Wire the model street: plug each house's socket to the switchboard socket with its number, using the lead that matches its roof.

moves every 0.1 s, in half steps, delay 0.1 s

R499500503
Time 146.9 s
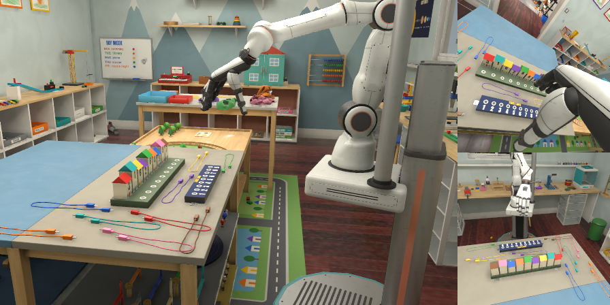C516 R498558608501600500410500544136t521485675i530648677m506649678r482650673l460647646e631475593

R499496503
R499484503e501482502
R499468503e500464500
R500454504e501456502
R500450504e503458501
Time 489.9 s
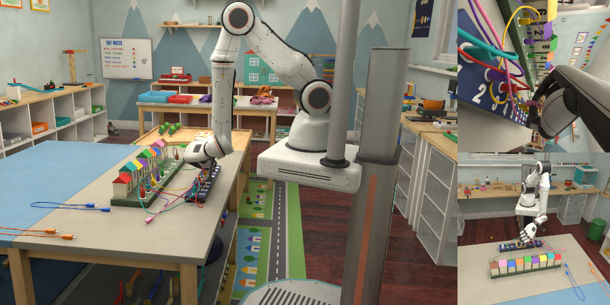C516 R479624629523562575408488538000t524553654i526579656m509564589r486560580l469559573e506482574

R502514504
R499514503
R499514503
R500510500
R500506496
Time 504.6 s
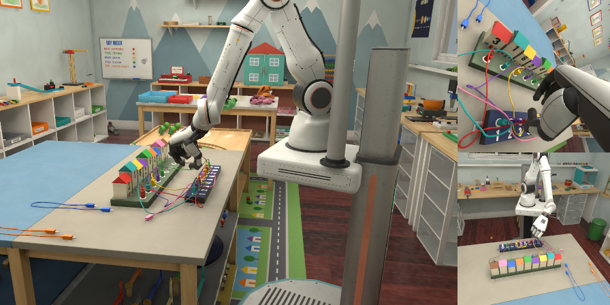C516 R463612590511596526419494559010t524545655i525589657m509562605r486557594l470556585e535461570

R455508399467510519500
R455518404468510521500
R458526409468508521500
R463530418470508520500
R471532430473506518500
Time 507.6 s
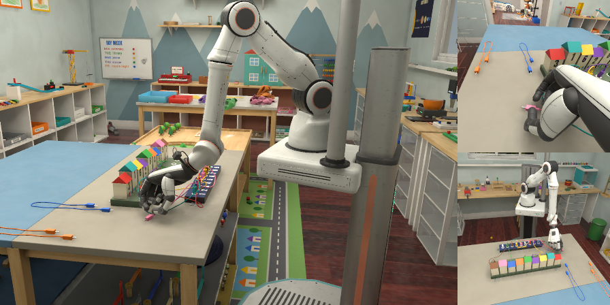C516 R439638545472589463421500561007t525546654i525587656m509562606r486557594l469556584e508483560

R498522501
R501520502
R502514504
R499510503
R499506503
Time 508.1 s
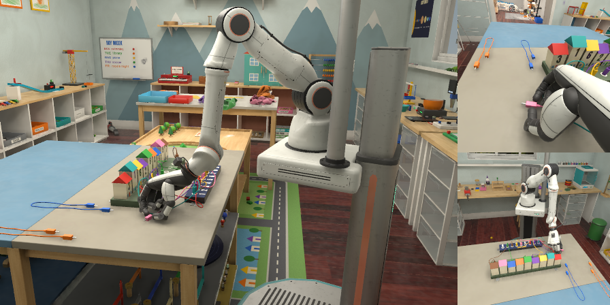C516 R439642545472588463420500560007t525546654i525587656m509562606r486557594l469556584e506487559

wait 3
R499504503t499500501
R499506503
R499502503
hold
R499502503
hold
hold
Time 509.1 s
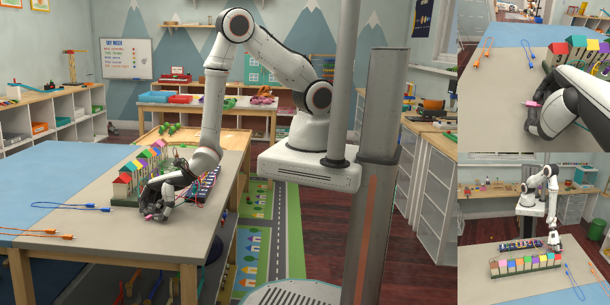C516 R439642545472588463420500561007t525546655i525587656m509562606r486557594l470556584e506487559

hold
Rt499502500i500498500
R499502503500498500500t500505500i501495500
hold
R499502503498502501500t500504500i501495500
R499502503498500501500t500503500i500495500
Rt500500499i500498499m500500499r500500499
Rt501505497i501493497m500500496r500501496l501500497
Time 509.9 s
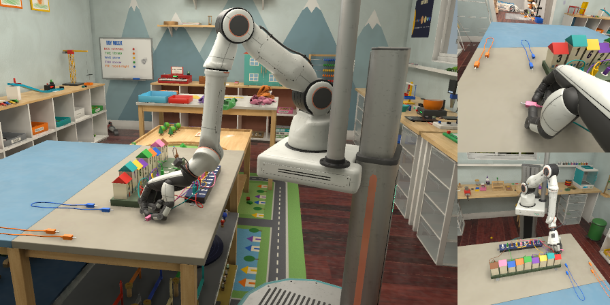C516 R439642545472588462420500560000t525551655i526582657m509562605r486557594l470556584e505487560

Rt501510495i502489494m500499495r500500496l501501496
Rt500508497i501492497m500500495r500500496
Rt500505498i501496498m500500495r500500496l501501496
R499498503m500500495r500500496
R499474503494506501500m500500496r500500496l501501497
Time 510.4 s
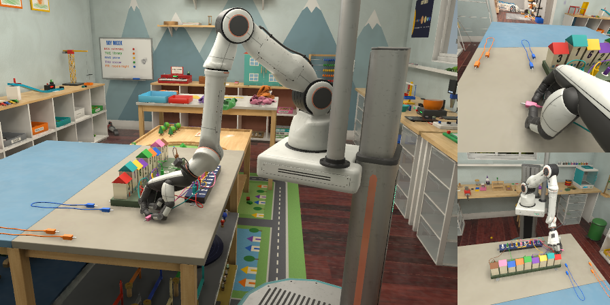C516 R439642545472588462420500560000t525551654i526581656m509562598r486557587l470557579e505487560

R501444502485514500500m500500496r499501496l500501497
R502412504477522502500i500494498m500500496r499501496l500501497
R502392504472530501500t501507498i501493497m500500496r499501496l500501497
R501380502468534501500t501508497i501492496m500501496r500501497l500501497
R501380502464534503500t501509496r500501497
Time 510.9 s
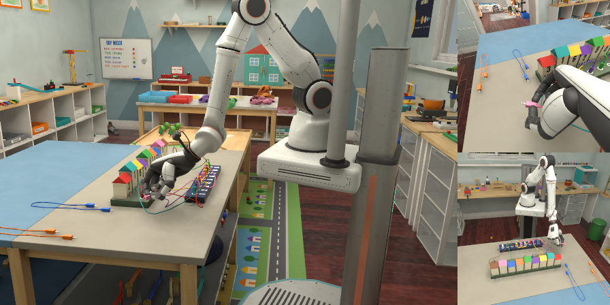C516 R439617544460578452436513575000t525551654i526581657m509562591r486558582l469559574e523469564

R501384502460532503500t501510496i502490495m500502498r500502498l500501498
R500384500458530503500t501511495
R499382503456530504500r499502499
R499386507456532504500r499502499
R494390516454532505500
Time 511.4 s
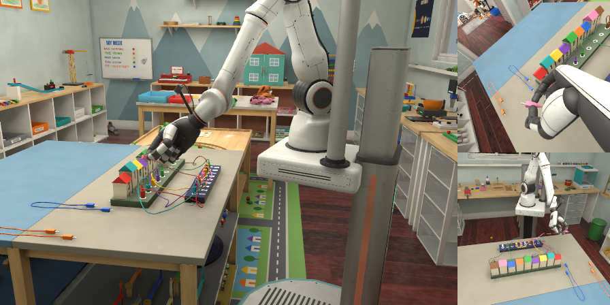C516 R438584544441555441459542581000t525552654i526581657m509564589r485560579l469560572e551455573

R490396526452532506500
R486408543453534503500
R484420557455536502500
R482428567455536502500
R484438573458534503500
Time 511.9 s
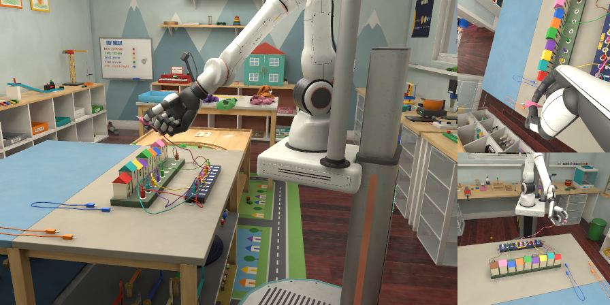C516 R434558555420529447482573566000t525552654i526581657m509564589r485561579l469560572e571452579

R491450568464530503500
R496464561470526502500
R498472555474522501500
R499478553474520501500
R503482560472524501500
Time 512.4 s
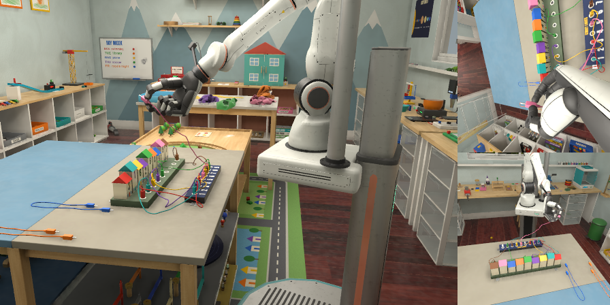C516 R433546571409514461495589545000t525552654i526581657m509564589r485561579l469560572e581452579

R504488568467528499500
R508504577463532497500
R509518584460534494500
R512534587457536491500
R511542589457536491500
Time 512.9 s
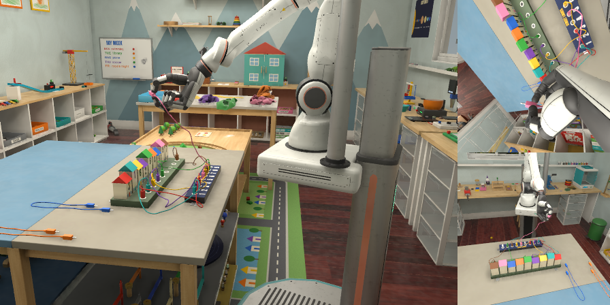C516 R435546592401509487507599510000t525552654i526581657m509564589r485561579l469560572e581452578

R510546585457536491500
R510548585457536491500
R511548583457536493500
R511548585457538493500
R511546585456538495500
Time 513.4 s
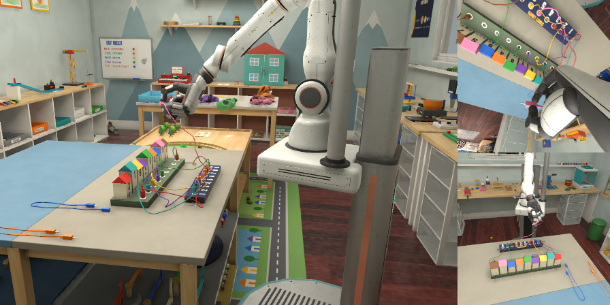C516 R439558616403516515510593466000t525552654i526581657m509564589r485561579l469560572e570452581

R511546583457538497500
R511546585457538497500
R509544584458538499500
R509546584457538502500
R508550582458536503500
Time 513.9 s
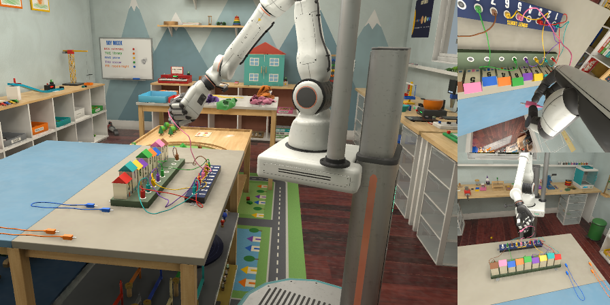C516 R442572642414531541490568427000t525552654i526581657m509564589r485561579l469560572e557454591

R503556582456536504500
R497562578456534504500
R490570572454532505500
R486578567453532508500
R483584565454532510500
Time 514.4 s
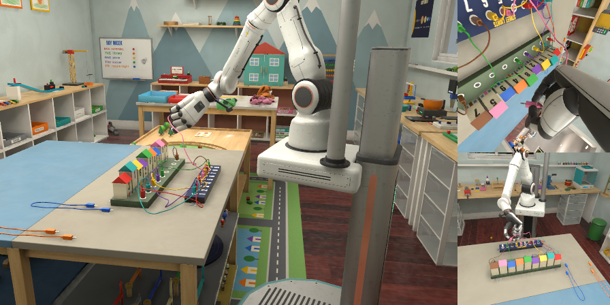C516 R441591661427547549462531413000t525552654i526581657m509564589r485561579l469560572e542464612

R481590565454532510500
R478596564454530510500
R477598563455530511500
R483594549459526512500
R490582533467522510500
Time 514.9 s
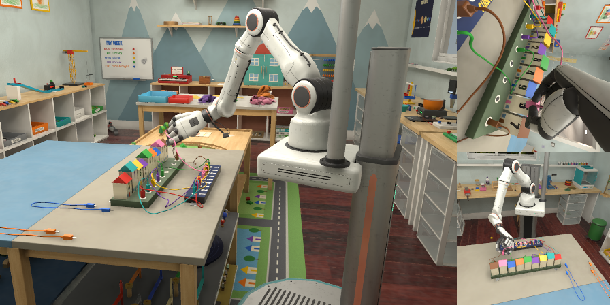C516 R437615675434560545440494420000t525552654i526581657m509564589r485561579l469560572e530486634

R496562515477516508500
R498544505486510504500
R498524501494504501500
Rt501509496
R498502501500500500500t501506498i501494497m500500499
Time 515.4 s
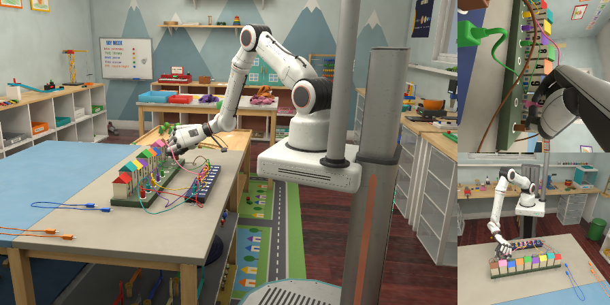C516 R437625677436564542434482427000t525552654i526581657m509564589r485561579l469560572e527495640

Rt501505498i501495498
hold
Rt500505498
hold
hold
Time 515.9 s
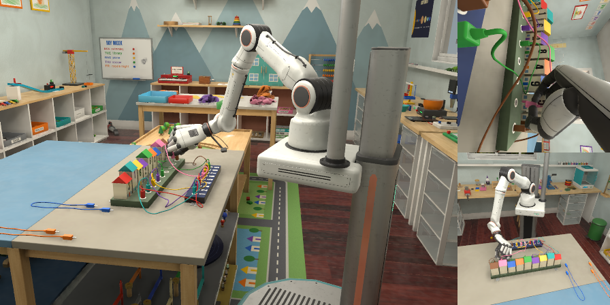C516 R437624677436564543434482427000t524551654i526581657m509564588r485561579l469560572e527495640

hold
hold
hold
hold
R499504503498500501500
hold
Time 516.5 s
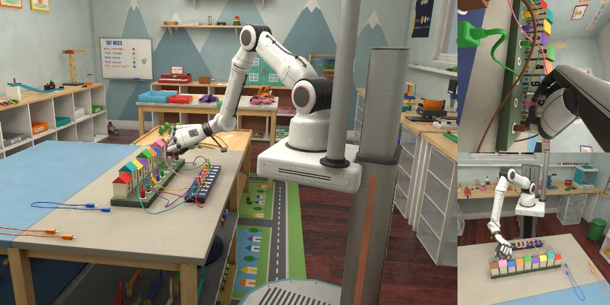C516 R437624677436564542434481427000t524551654i526581657m509564588r485561579l469560572e527495640

R500506504498500501500
R500510504497500503500
R501514502495500504500
R501514502
R499510503
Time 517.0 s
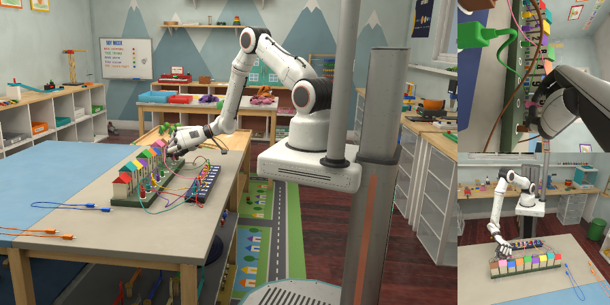C516 R437626677434563541434478428000t524551654i526581657m509564588r485561579l469560572e527498642

R499510503
R501510502
R503508501498500501500
R504506500
R505506498
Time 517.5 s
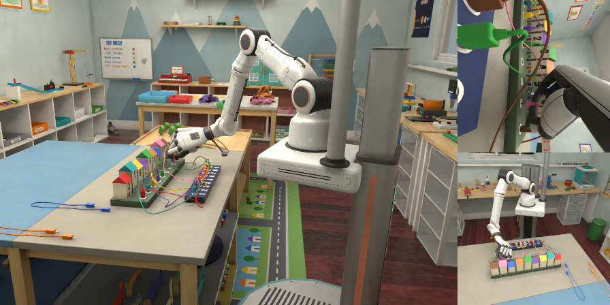C516 R438628677434563540434477428000t524551654i526581657m509564588r485561579l469560572e526499642

R505506496
R505506496
R502506499
R499506503t501506498i500494497
Rt501505498
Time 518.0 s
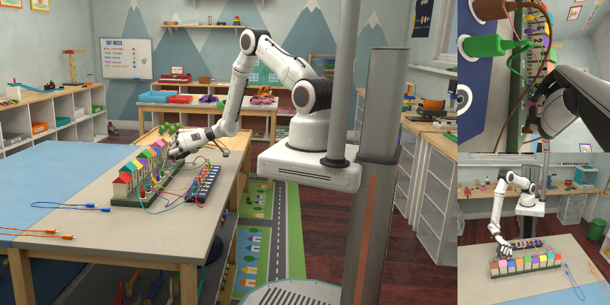C516 R439628676434563540434477428000t524552654i526581657m509564588r485561579l469560572e527499642

R499506503t501506498i501493497m500500501
Rt502507497i502492496
Rt502509497i502491496
Rt502510496i502490495
Rt502513494i502487493l501499501
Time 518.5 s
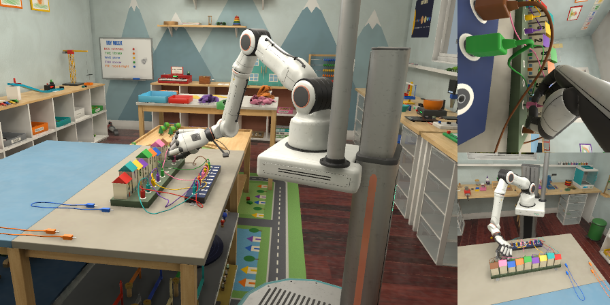C516 R439629676434563540434477428000t524552654i526581657m509564589r485561579l469560572e527499642

Rt504522488i504479487m500500502r500500502
R496504502t504527485i505474483m500500501r500500501
R496502502504500498500t504523488i505478487m500500499r500501499l500500499
R496502502505500496500t504519490i504481489m500501496r500501497l500501498
R496506502t503516492i503484491m500501497
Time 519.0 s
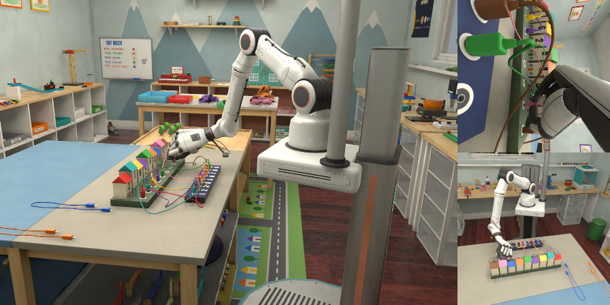C516 R438629675435563542434480428000t523552654i526580657m509564589r486561579l468559572e526499642

R496510502t503517491i503483490m500500499r500500499
R499514503t503520490i504480489m500500501l501500501
R499514503t504523488i505478486r500500501
R499516503t505526486i506475484m500500501
R499520503t505529484i506473482
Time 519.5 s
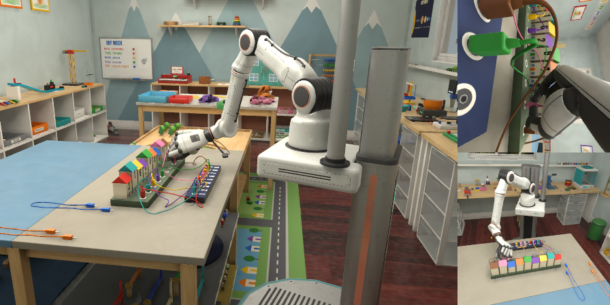C516 R438630675435564542434480428000t523552654i526581657m509565588r486561579l469560572e526500642

R499520503t506530483i507471481
R499520503
R497524503
R497528503
hold
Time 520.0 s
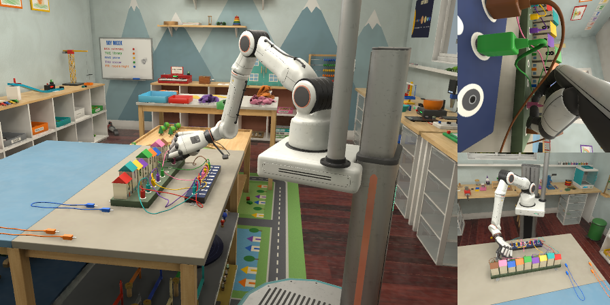C516 R438632675435563542434480428000t521553653i526581657m509564588r486561579l469560572e525501643

hold
R497520503
R497518503
R497516503
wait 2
R497508503
R497502503
R497502503
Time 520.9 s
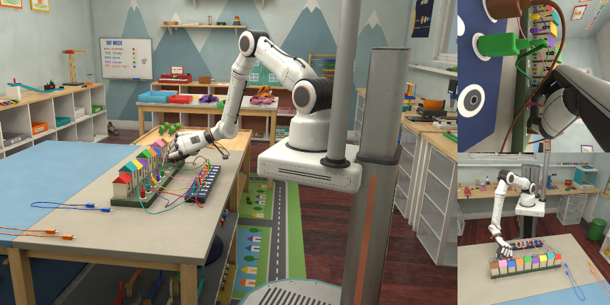C516 R439632675435564542434481428000t521553653i526581658m509564588r486561579l469560572e525500642

hold
hold
R495500504
R495498504
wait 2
R497504503501498502500t507527485i506474481m500499502r500499501l501499501
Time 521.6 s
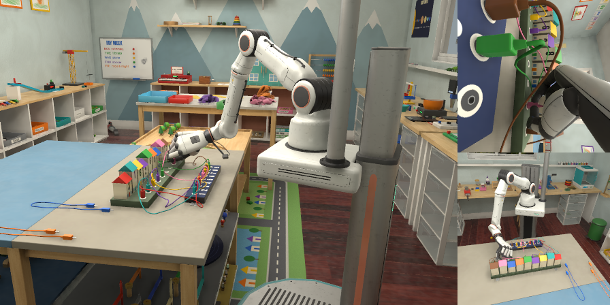C516 R439631675435564542434481427000t521553654i526580658m509564588r486561579l469560572e525500642

R498506505t505514493i503486490m500498507r500499502l502497504
R497508503t503499499i500502497m500497511r500498507l501498507
R497506503498502501500t503493501i499507499m500499508r500497508l501498507
R497504503t503492502i499508500m500500505r500498506l500499505
R499498503502500499500t502492502i499507501m500500503
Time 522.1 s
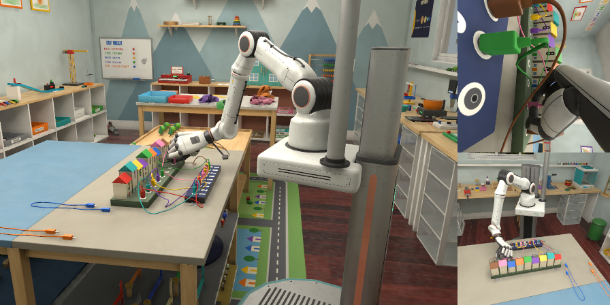C516 R438632675435563542434480427005t524547654i525586656m509562599r486558588l470556580e525501643

R504488498509490496500t501497500i500502500m499500503r500500503l500500502
R508480494516480493500t500500499m499500503l500500502
R509470491528470490500t499501500m500500503r500500503l500500502
R507464486536462488500i500499500m500500503r500500503l501500502
R503460481538460487500m500500503l501500502
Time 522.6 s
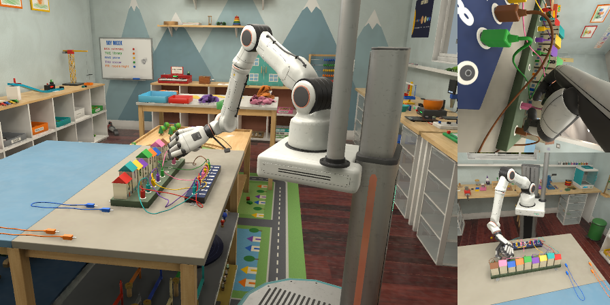C516 R440625672430559540451501413009t524545655i525589657m509561604r486558592l469556583e528493639

R500462480538460487500r500499502
R498462477541458488500l500499501
R496464471539456489500
R492464468539456489500
R490468467538456492500
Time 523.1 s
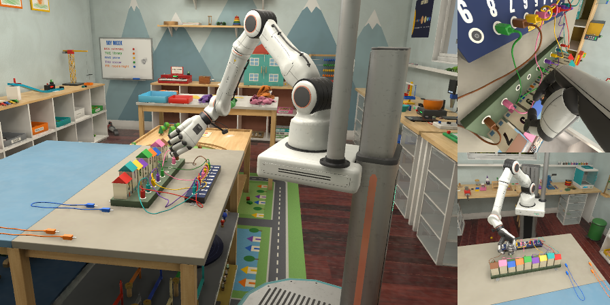C516 R439614664421552532489539409009t524545655i525589657m509561605r486557594l469555585e530481629

R488470464538456492500
R487472460538458492500
R484472459537456495500
R484474459537456495500
R484476459537456495500
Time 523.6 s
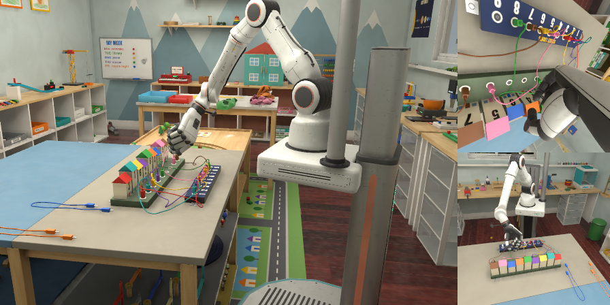C516 R436605652413548515526568432009t524545655i525589657m509561605r486557594l469555585e531472617

R482478455535454495500
R481480452536454497500
R481482452534456498500
R480482450534454498500
R480484450534452498500
